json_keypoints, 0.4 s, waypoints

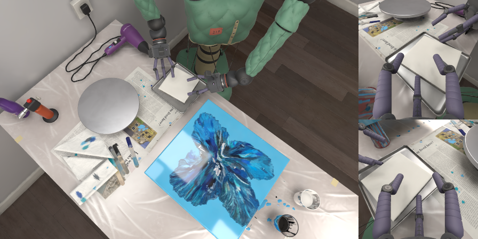R 400 -322 53, 83 8 -55, 37 -83 42, 70. L 478 -205 58, -6 -90 -43, -88 -16 44, 70. Camera 926 -312 926, -33 4 -94, 9 100 1
{"right": {"points": [301.1, -331.3, 119.9, 384.0, -284.2, 34.3, 416.9, -358.9, 72.6]}, "left": {"points": [484.5, -96.6, 109.5, 437.7, -211.7, 77.7, 517.5, -197.6, 37.7]}}

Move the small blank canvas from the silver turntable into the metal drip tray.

{"right": {"points": [302.3, -337.1, 141.6, 383.9, -284.7, 55.1, 420.2, -368.2, 96.6]}, "left": {"points": [490.1, -89.6, 137.7, 438.5, -205.3, 108.2, 526.7, -189.8, 63.4]}}
